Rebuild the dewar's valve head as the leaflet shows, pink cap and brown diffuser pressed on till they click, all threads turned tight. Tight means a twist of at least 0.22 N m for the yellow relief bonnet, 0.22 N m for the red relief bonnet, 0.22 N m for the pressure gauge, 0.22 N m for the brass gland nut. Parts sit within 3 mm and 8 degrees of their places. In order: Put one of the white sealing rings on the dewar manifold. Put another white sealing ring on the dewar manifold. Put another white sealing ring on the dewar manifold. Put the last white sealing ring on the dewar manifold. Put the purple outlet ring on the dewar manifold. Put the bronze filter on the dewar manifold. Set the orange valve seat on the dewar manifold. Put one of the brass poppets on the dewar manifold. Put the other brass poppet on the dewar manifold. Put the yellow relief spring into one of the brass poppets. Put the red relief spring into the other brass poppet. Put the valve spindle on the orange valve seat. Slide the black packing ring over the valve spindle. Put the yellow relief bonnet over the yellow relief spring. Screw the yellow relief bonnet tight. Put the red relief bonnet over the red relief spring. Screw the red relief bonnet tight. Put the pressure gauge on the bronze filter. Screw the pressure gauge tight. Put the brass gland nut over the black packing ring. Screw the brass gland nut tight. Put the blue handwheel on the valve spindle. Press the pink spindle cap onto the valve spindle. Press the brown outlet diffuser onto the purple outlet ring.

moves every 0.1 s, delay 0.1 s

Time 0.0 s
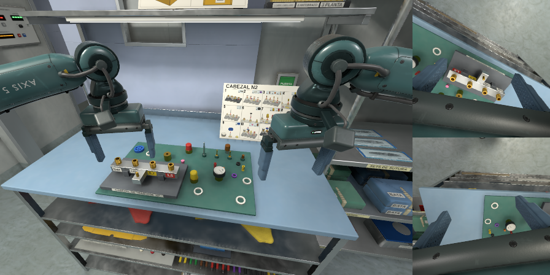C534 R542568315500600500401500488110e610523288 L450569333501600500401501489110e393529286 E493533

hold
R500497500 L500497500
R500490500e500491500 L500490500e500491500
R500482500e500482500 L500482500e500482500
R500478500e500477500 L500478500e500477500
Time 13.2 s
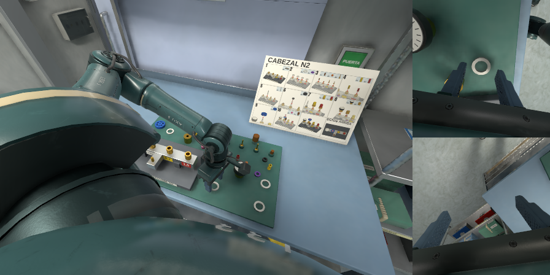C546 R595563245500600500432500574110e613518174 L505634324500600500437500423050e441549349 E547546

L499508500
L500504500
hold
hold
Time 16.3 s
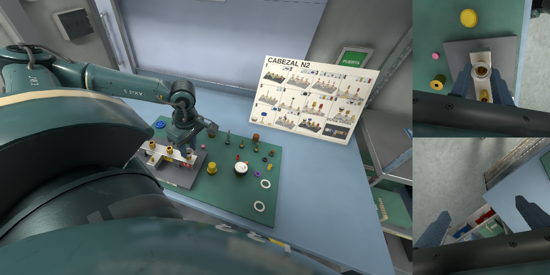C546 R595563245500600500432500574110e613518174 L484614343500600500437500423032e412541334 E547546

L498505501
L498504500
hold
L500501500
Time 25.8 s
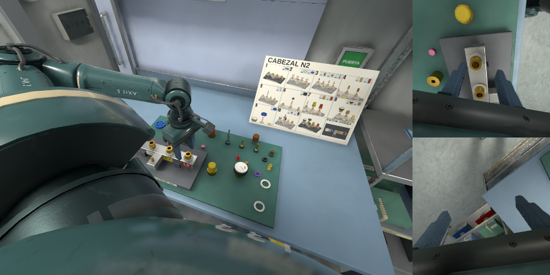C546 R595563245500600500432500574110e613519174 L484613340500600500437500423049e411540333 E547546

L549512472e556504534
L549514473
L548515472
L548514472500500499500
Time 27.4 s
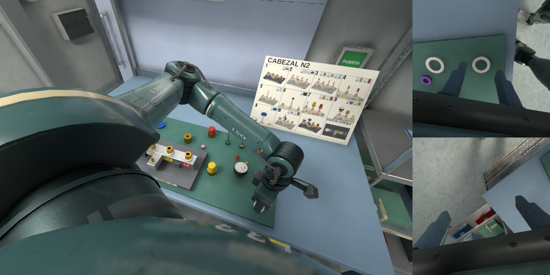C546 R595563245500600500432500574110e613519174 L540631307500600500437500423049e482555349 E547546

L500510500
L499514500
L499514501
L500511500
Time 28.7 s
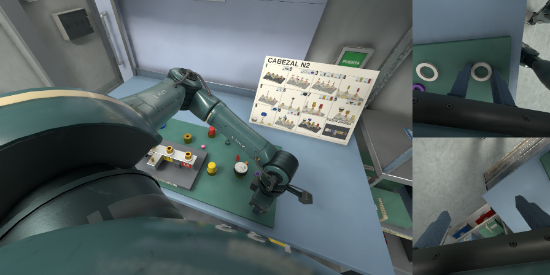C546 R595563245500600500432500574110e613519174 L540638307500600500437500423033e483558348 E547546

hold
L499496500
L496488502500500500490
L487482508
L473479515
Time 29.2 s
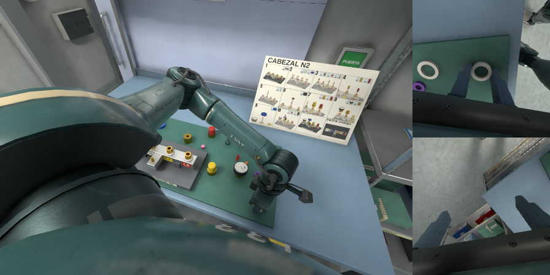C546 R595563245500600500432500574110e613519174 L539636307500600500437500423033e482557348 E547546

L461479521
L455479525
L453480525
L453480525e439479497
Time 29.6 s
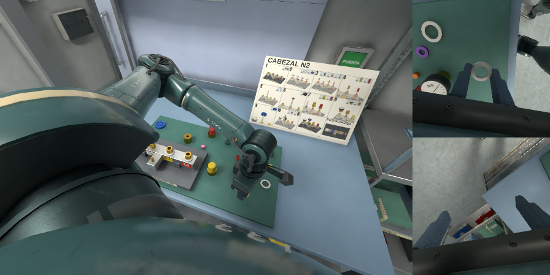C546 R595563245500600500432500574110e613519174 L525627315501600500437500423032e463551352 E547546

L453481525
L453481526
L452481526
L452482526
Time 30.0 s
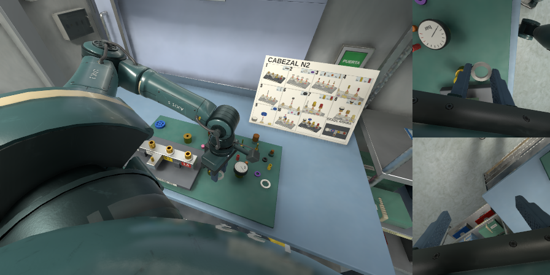C546 R595563245500600500432500574110e613518174 L506619326501600500437500423032e437543348 E547546

L452485526
L452489526
L450492527
L449495528500500501500
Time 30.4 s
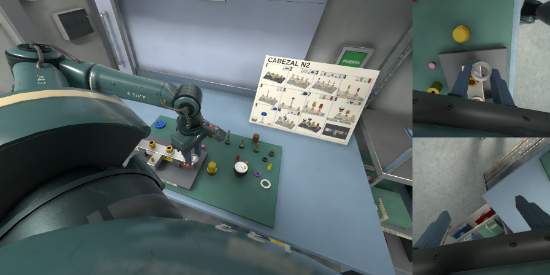C546 R595563245500600500432500574110e613518174 L486612337501600500437501423032e412541334 E547546

L449497527
L450498527e474499465
L454499525e480501471
L459500522e486501477
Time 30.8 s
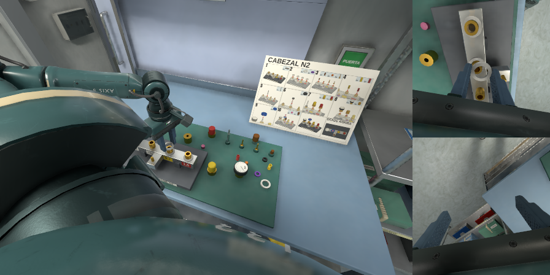C546 R595563245500600500432500574110e613518174 L465610348500600500437500423032e398539318 E547546

L470503516e492499486
L482507510e497499495
L492508504e499500500
L497505501e500500501
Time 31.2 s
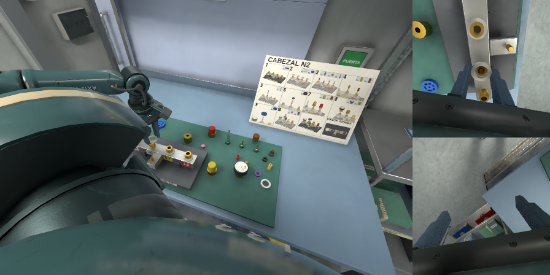C546 R595563245500600500432500574110e613518174 L452612355500600500437500423032e394539311 E547546

Le500500500
hold
hold
L500502501
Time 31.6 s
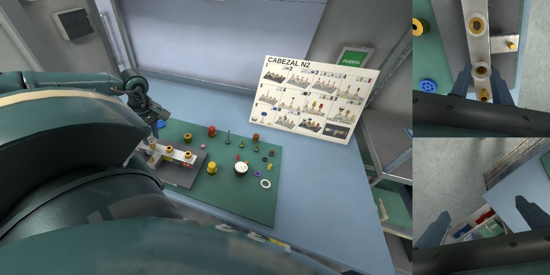C546 R595563245500600500432500574110e613518174 L451613355500600500437500423032e394539311 E547546

L499505501
L498507501
L498506501
L498505501
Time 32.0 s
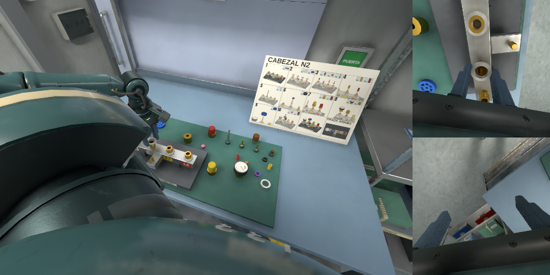C546 R595563245500600500432500574110e613518174 L450615356500600500437500423032e394539311 E547546

L498504501
hold
L500501500
hold
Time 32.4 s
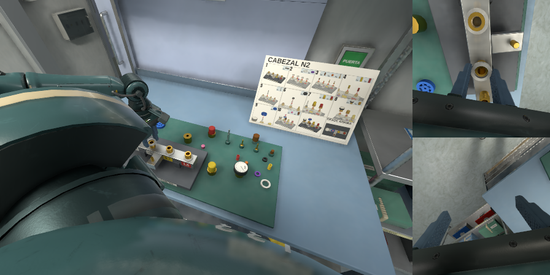C546 R595563245500600500432500574110e613518174 L450616356500600500437500423032e394539311 E547546

hold
L500505500
L500510499
L500512500
L500510500500500500511
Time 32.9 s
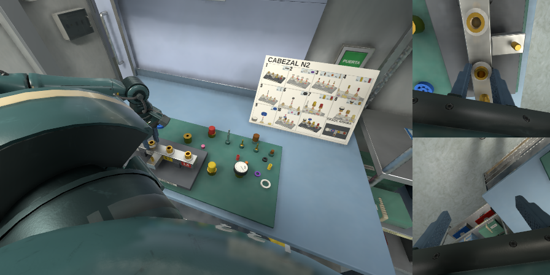C546 R595563245500600500432500574110e613518174 L450619356500600500437500423032e394539312 E547546

hold
L500502500
hold
L500499500
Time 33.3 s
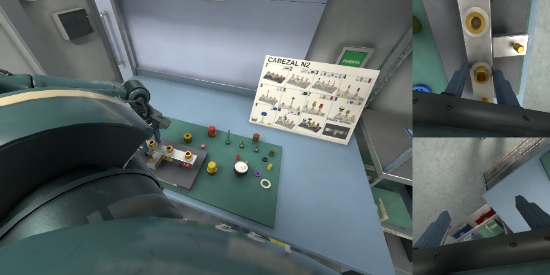C546 R595563245500600500432500574110e613518174 L450621356500600500437500423043e395539313 E547546

L500492500
L502484500500500500506e497502496
L508479498e499504497
L517478495
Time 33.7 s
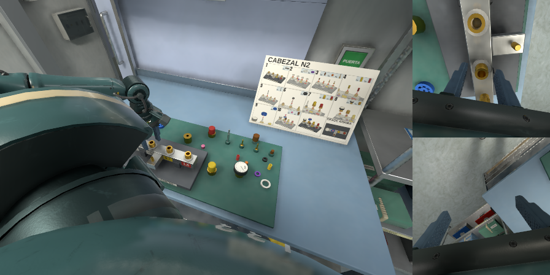C546 R595563245500600500432500574110e613518174 L451617356500600500437500423049e394539312 E547546

L532486491
L546495487
L552500485
L553500485
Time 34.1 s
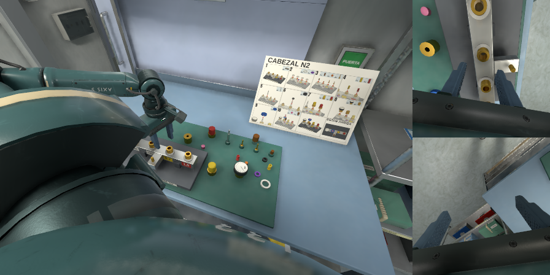C546 R595563245500600500432500574110e613519174 L465612352500600500436500423049e398540318 E547546

L554500485
L555500484
L554503484
L553506485e548501535
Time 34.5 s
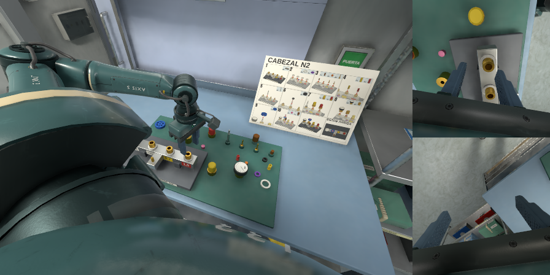C546 R595563245500600500432501574110e613519174 L488612345500600500436500423049e413541335 E547546

L553509485e553500531
L553510485
L552511484
L553511485
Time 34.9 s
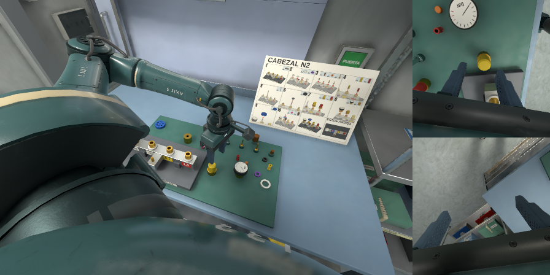C546 R595563245500600500432501574110e613518174 L509616339499600500437499423049e435541348 E547546

L553512485
L552513484
L551514484
L550515485e553509497
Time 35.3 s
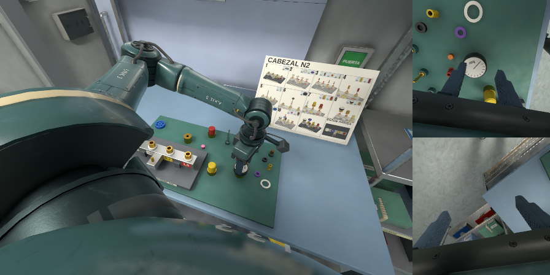C546 R595563245500600500432501574110e613518174 L531621332499600500437499423049e460545352 E547546

L544516488e546509494
L534517490501500499500e535509493
L521516493
L511513497
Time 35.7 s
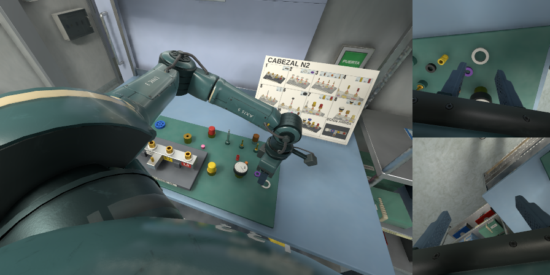C546 R595563245500600500432500574110e613518174 L548628327499600500437500423049e480549350 E547546

hold
L500503500
L500500500
hold
L500500500
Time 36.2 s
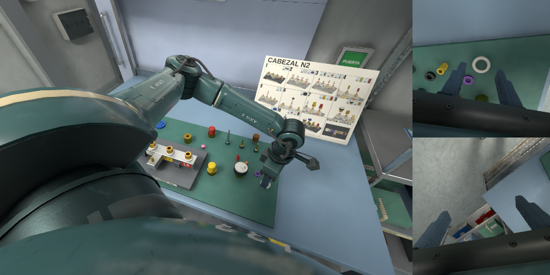C546 R595563245500600500432500574110e613519174 L550631326500600500437500423049e483551349 E547546

L500505500
L500510500
L500513500
L500514500
L499512500
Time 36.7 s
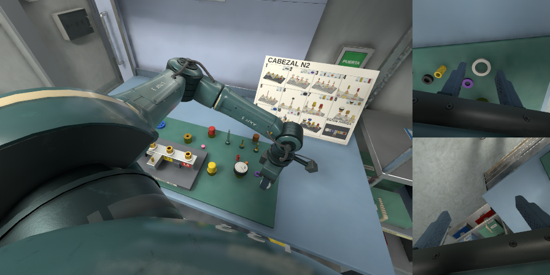C546 R595563245500600500432500574110e613519174 L550634326500600500437500423049e484553349 E547546

L499508500
L500504500
hold
hold
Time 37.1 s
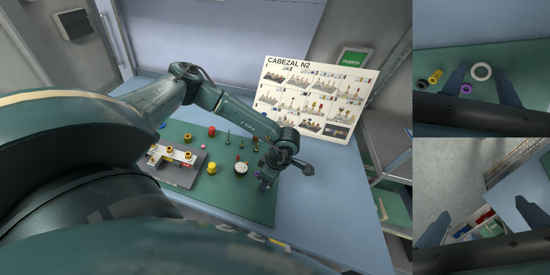C546 R595563245500600500432500574110e613519174 L550638326500600500437500423049e484555348 E547546

L500500500500500500476
hold
hold
hold
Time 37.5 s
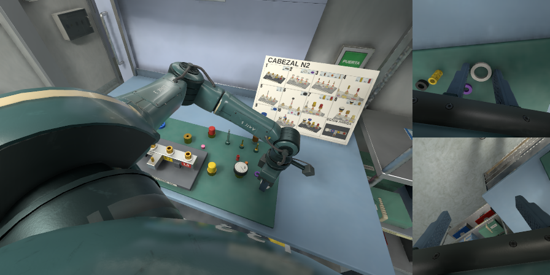C546 R595563245500600500432500574110e613519174 L550638326500600500437500423035e484555348 E547546

hold
hold
L500498500500500500491
L498492501
L495483502
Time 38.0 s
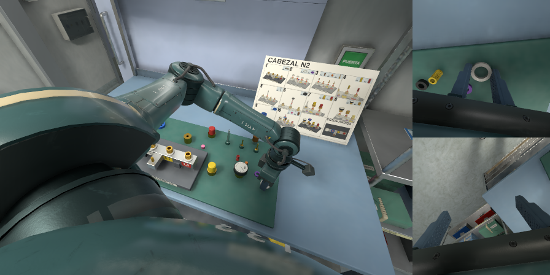C546 R595563245500600500432500574110e613519174 L550637326500600500437500423032e484555348 E547546

L485473504
L474467508
L462470512
L454477515
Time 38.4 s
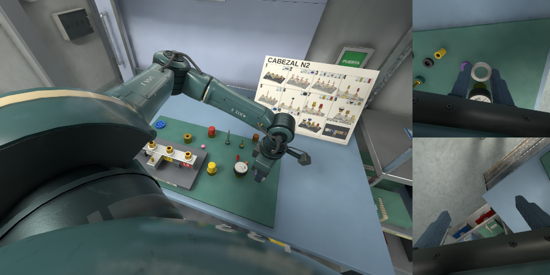C546 R595563245500600500432500574110e613519174 L542626329501600501437501423032e476550351 E547546

L449485516
L447491516
L447493516
L447494516
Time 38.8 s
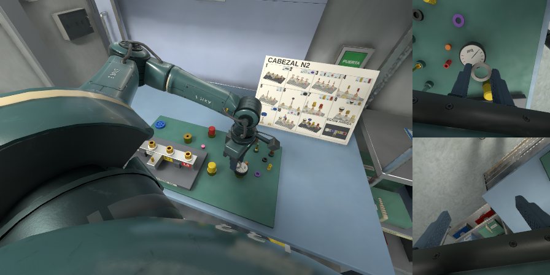C546 R595563245500600500432500574110e613519174 L521620335501600500437501423032e453545352 E547546

L447494516
L446494516
L447494516
L447494516
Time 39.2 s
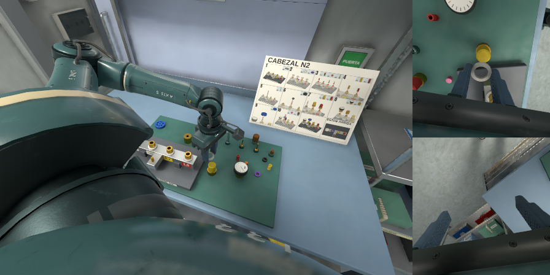C546 R595563245500600500432500574110e613519174 L498617342501600501437501423032e429542345 E547546

L447494516499500501500
L445495516
L443495517e462498462
Re501502500 L446494517e466500461
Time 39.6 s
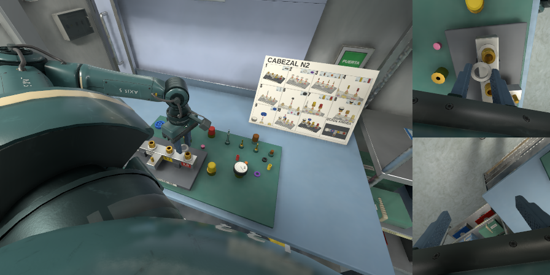C546 R595563245500600500432500574110e613518174 L476615349500600500436500423032e409540331 E547546

L448493516e471501462
L448494516500500501500e476498465
L446495516e480498467
L449494516e484498471
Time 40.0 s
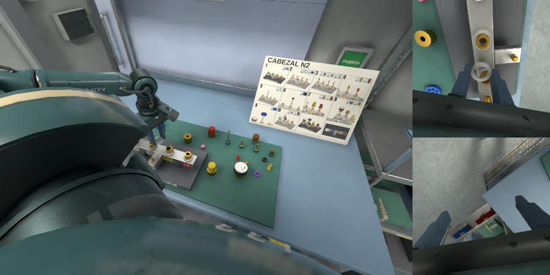C546 R595563245500600500432500574110e613519174 L454613356500600500437500423032e396540315 E547546

L454496514e489499477
L462498511e493500484
L475503508
L487507504
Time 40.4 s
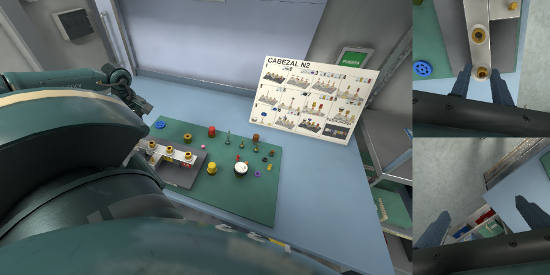C546 R595563245500600500432500574110e613519174 L436611362500600500437500423032e391540305 E547546

L495506501
L499503500
hold
hold
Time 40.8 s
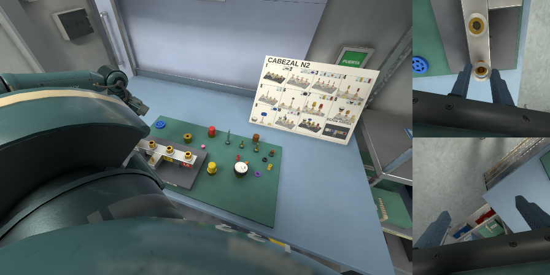C546 R595563245500600500432500574110e613519174 L434613362500600500437500423032e391540304 E547546

L500503501
L499505501
L498506501
L497506501
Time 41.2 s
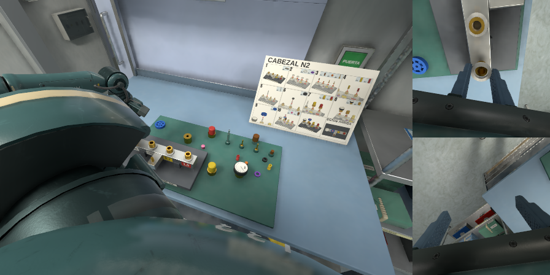C546 R595563245500600500432500574110e613519174 L434615362500600500437500423032e391540305 E547546

L498505501
L499504501
hold
hold
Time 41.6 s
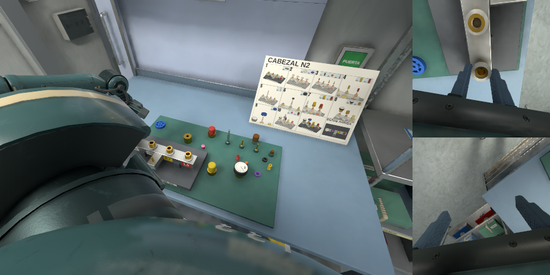C546 R595563245500600500432500574110e613519174 L433617363500600500437500423032e391540305 E547546

hold
L500506500
L500511499
L500512500
L500509500500500500511
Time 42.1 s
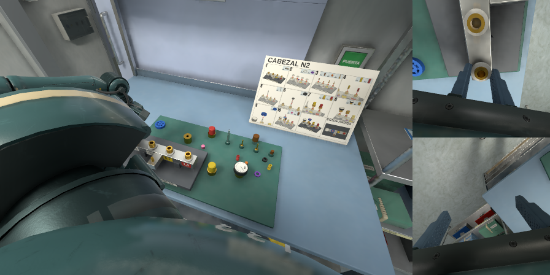C546 R595563245500600500432500574110e613519174 L433619363500600500437500423032e391539306 E547546

L500505500
L500502500
hold
L500499500
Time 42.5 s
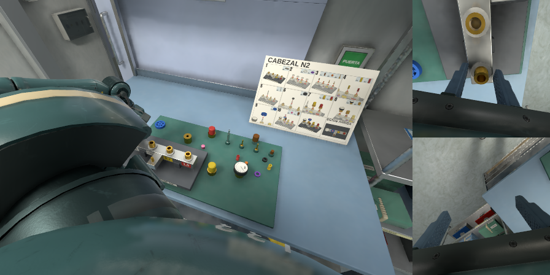C546 R595563245500600500432500574110e613519174 L433622363500600500437500423043e392539307 E547546

L500491500e498503495
L502483499500500500494
L509478498
L518479496
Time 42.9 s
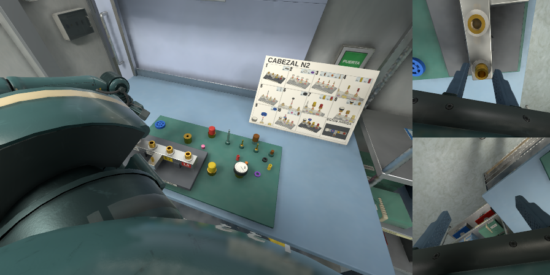C546 R595563245500600500432500574110e613519174 L434617362500600500437500423037e391540305 E547546

L534487493
L547495490
L555499488e516504528
L556500488
